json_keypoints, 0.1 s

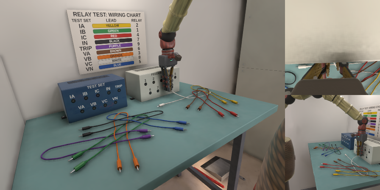R 726 -280 56, -1 0 -100, -10 -99 0, 11. Base. Camera 138 338 309, 76 -56 -32, -61 -79 -7
{"arm": {"points": [727.5, -279.5, 176.2, 728.0, -264.1, 56.2, 724.9, -294.9, 56.2]}, "base": [0.0, 0.0, 0.000]}

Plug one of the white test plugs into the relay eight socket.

{"arm": {"points": [735.4, -281.1, 179.5, 739.5, -271.8, 59.5, 737.5, -291.7, 59.5]}, "base": [-0.1, 0.0, 0.000]}
